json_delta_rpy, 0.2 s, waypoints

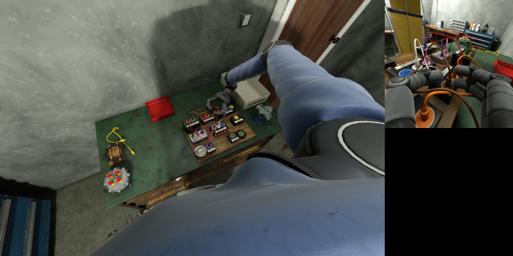R 660 -420 909, -46 85 -24, 86 50 12, 20, tips 0 -23 160, 15 20 160, -15 20 160. Base. Head -24 58. Camera 121 -36 1743, 48 -21 -85, -40 -92 0

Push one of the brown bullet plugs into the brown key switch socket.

{"arm": {"position": {"x": -0.1, "y": -0.3, "z": -0.3}, "rotation": {"roll": 0.3, "pitch": -0.1, "yaw": 0.0}, "grip": 0.16, "thumb": {"thumb_x": 0.0, "thumb_y": -2.8, "thumb_z": -0.8}, "index": {"index_x": 0.0, "index_y": 1.3, "index_z": 0.0}, "middle": {"middle_x": 0.0, "middle_y": 1.0, "middle_z": 0.0}}, "base": {"forward": -0.1, "left": 0.0, "turn_left": 0.0}}
